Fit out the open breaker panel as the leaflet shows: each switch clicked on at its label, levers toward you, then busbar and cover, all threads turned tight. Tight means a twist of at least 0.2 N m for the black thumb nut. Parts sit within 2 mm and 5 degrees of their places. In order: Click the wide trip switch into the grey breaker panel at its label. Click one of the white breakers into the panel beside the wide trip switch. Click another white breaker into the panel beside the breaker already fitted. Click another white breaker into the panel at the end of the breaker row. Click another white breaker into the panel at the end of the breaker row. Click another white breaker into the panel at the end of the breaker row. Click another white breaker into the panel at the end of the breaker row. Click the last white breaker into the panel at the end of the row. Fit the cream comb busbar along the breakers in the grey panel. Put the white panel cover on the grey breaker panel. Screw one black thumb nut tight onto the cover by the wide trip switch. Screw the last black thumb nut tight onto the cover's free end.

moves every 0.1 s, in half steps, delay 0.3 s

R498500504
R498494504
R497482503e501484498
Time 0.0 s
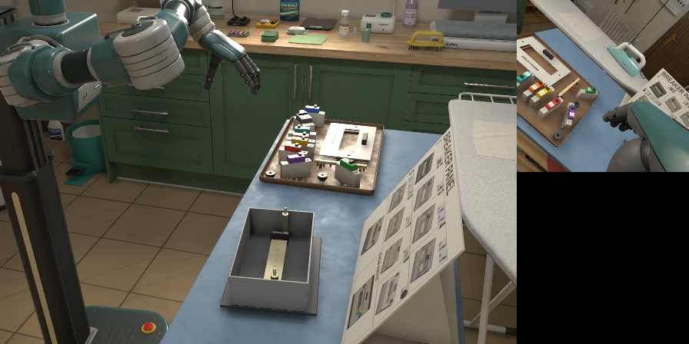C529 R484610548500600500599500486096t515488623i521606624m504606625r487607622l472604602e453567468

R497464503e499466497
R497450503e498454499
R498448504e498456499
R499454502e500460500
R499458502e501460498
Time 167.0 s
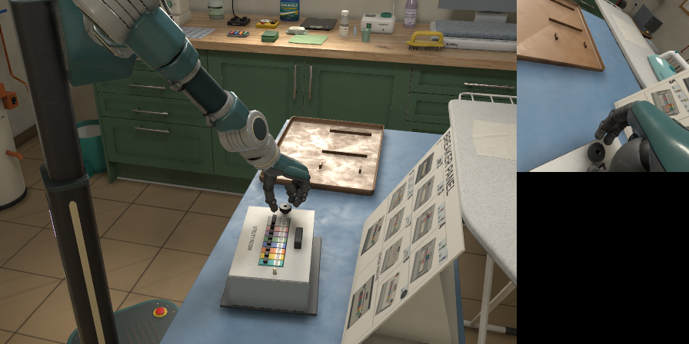C529 R514651482499600500585501552034t515523624i523571625m506572625r490540566l479539559e449539444

R497506501t500506500i500494500m500494500
R497516501501500498500t500511500i500489500m500489500
R497514503t500511500m500489500
R497506503t501501499i500501499m500500499r500500499
R493502501499508502500t501509496i499499498m500498497r500500497l500500498
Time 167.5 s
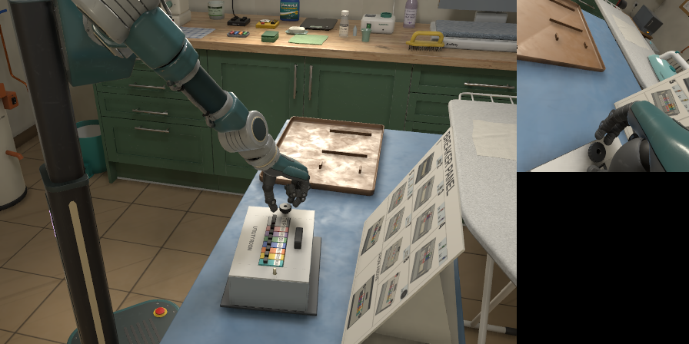C529 R513651482499600500585501552034t515523624i523571625m506571625r490540566l479539559e449540443

R495502502499520502500t502519492i498493496m500493495l501500497
R497500503500528500500t502521492i498489497m500490496r500500497e452550479
R497500503500534500500t503521493i499488497m500488496r500500497l501501497e459550484
R497500503499552502500i499488497m500487496r500500497e463554486
R498500504497576501500t503518494i499489497m500488496r500500497l500501498
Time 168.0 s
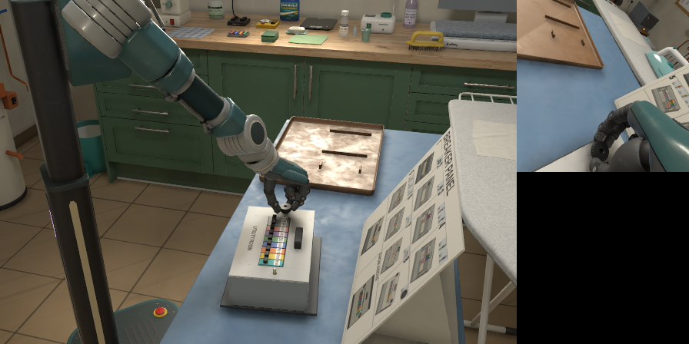C529 R513654482500600500588500547019t515532623i523565624m506566624r490540564l479539557e444546440

R498500504497594501500t503520492i498488496m499487495r500500497l500500498
R498500505499606502500l500500498
R498502504499616502500r500501497l500501498
R498500504497620501500l500501498
R499500502497620501500
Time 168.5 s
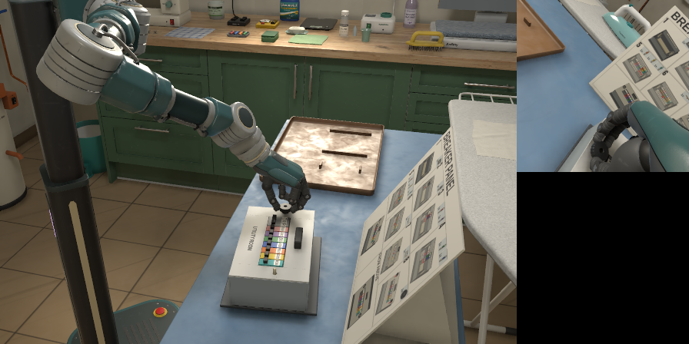C529 R513653482500600500600500495017t515533623i524564625m506566624r490540560l479540554e435562437

R499500502498620504500
R497500501498622504500m500489496r499501499l500501499
R498500499499622502500
R498498499497620501500t502520493i498489497m500490497r499502499
R498498499499620502500
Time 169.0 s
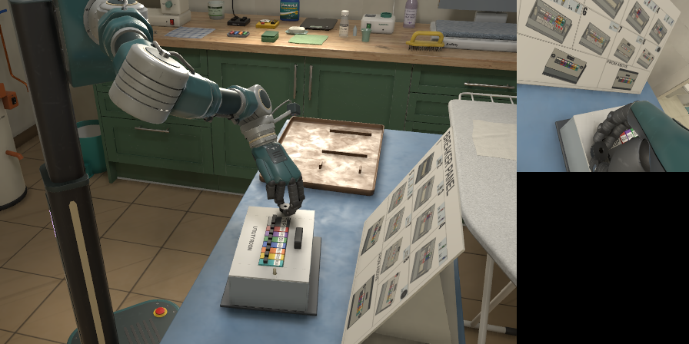C529 R514653483501600501547500412017t515532623i524564624m505565624r490541557l478541551e461571442

R496498498499620502500t502522492m500490496
R496498498500620500500e524496515
R496500500500620500500t502525491i498487496m500488495
R496498500500620500500
R496498500500620500500
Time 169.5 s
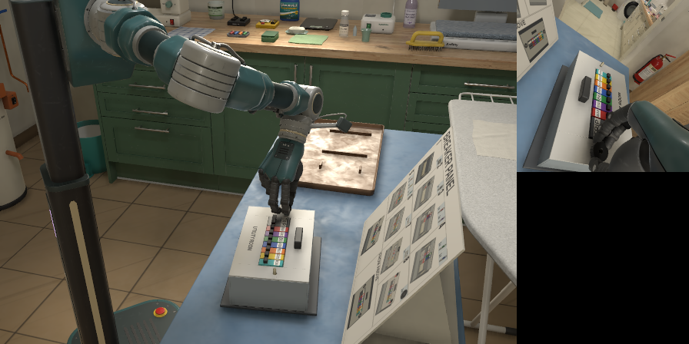C529 R515653482500600500445500416017t516532623i524563625m505564624r490543556l478542551e478571451

R494498499500620500500
R496498500501620498500
R494498499501620498500e445502467
R496498500501620498500
R495498502501620498500t502523491i498489496m501489496
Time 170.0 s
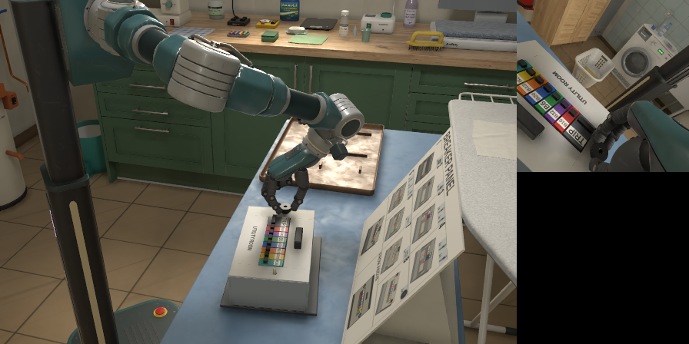C529 R514653482500600499400500507017t515532624i524563625m505564624r490543556l478542551e476570450

R495498502501620498500t503525490i498488496m500488496
R495498502502618501500t502523491i498489496m500489496
R495498502502618501500t503525490i497488496m500487495
R495500502500620500500m500487495
R494498504499612497500e394516482
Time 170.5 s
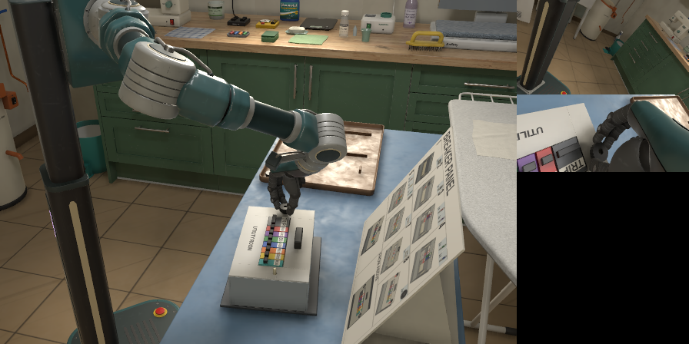C529 R514654482500600499458501591017t515532624i524563625m506564625r490543556l478542551e459569441

R496498505499588497500i498487496e413526488
R496498505501560498500
R497500503500530500500
R498500504
hold
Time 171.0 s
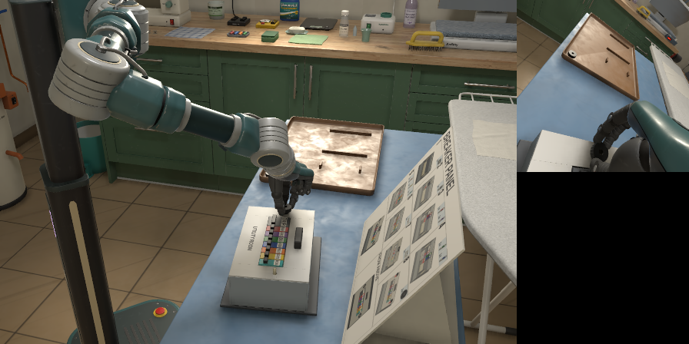C529 R513653482500600500551500586017t514532623i523563625m506565625r490543556l478542551e435568436

Rt505523491
Rt503513496i499493498m500492497
R497498503500500500500t500502500i500499500m500499500
R497496503500492500500t499499500i500501500m500501500
R497490501500470500500t499499500i500502500m500502500
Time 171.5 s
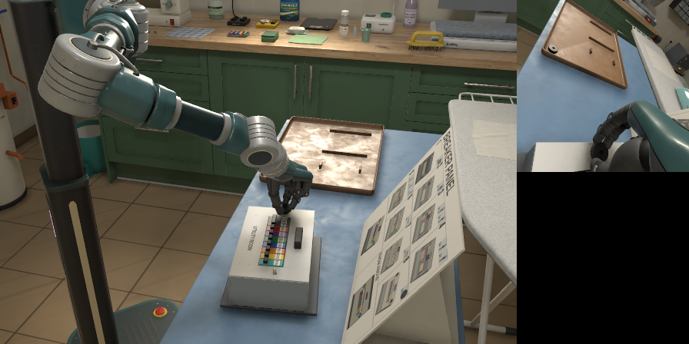C529 R513653482500600500562500578017t514532623i524563625m506565625r490543556l478542551e434565436

R498488499499440502500t500499500i500502500m500502500
R500488500498410499500t500498500i500502500m500502500e554536506
R502492501500388500500t500494500i500505500m500504499r500499502l500499502e585526511
R504494502500380500500t501494500r500499504l500499503e605514520
R503498503500378500500m500502500r501497505l501498506
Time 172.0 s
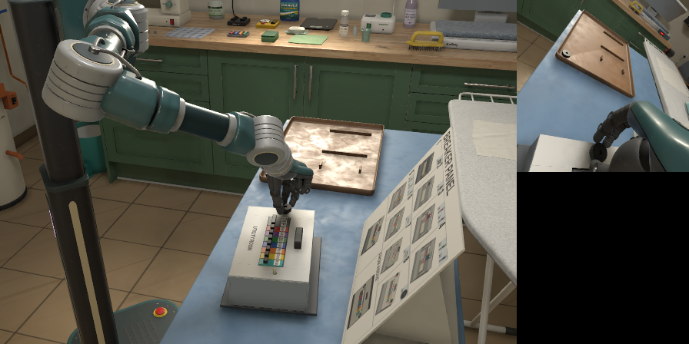C529 R513652482500600500545500589022t514530624i524566626m506568626r490543556l478542551e436568436

R503498503500378500500t501497500r500499506l501499503
R499500502497378501500m500499500r500500504
R499500502497378501500r500500504l500500502
R498500504498378499500r500500502l500500503
R498500504500378500500r500500502l500500502
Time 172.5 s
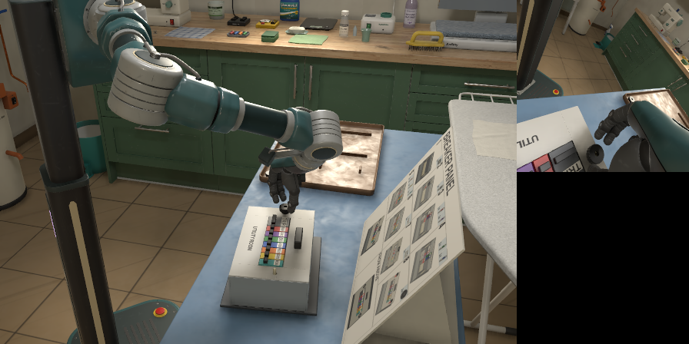C529 R514651482501600501447500585033t514524624i524571626m506572626r490540561l478540555e459571441

R497500503498376499500l500500502
R497500501498378499500r500500501
R497500503498378499500
R497500503498378499500l501499501
R497500503498378499500
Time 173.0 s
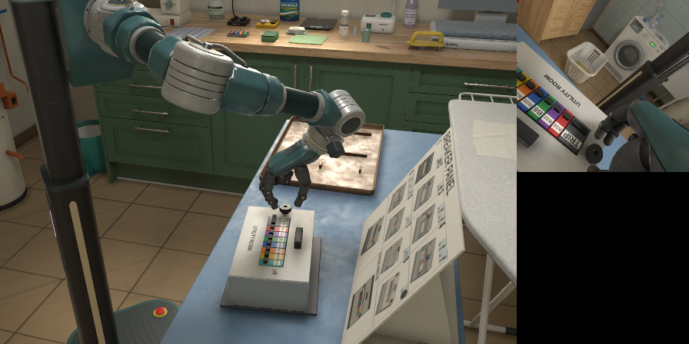C529 R514651482500600501400500493033t515523624i524571626m506571625r490540565l478540558e476571450

R495500502500380500500
R495500502500380500500
R495500502500378500500
R497500503501378498500
R495498502501380498500
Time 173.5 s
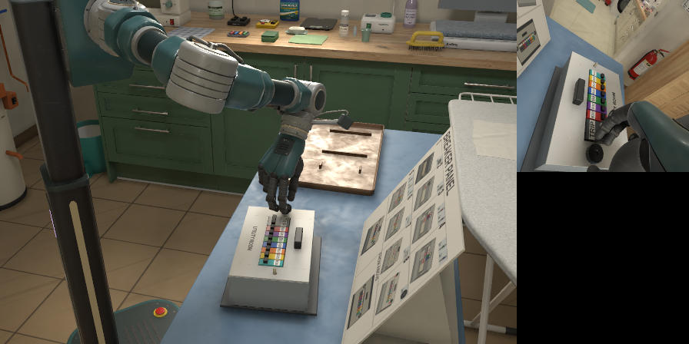C529 R514651483500600500459500409033t515523624i524571626m506571625r490540566l479539560e476571450

R495498502501380498500
R496498500501378498500e362498457
R496502498501386498500e360500466
R496510500503410497500
R496512498501438498500
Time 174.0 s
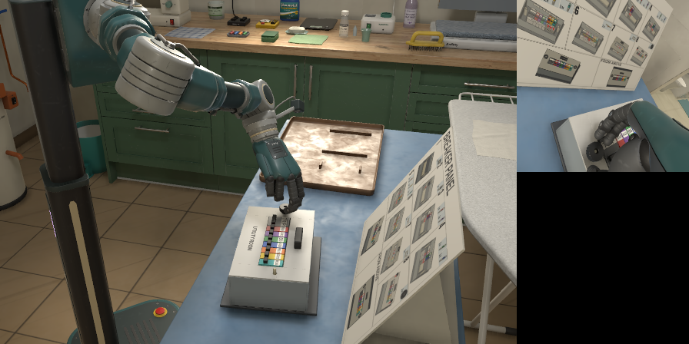C529 R514651483499600500560500420033t515523624i524571626m506571625r490540566l479539560e458567441

R502508501501470498500
hold
hold
R499500502500500500500
hold
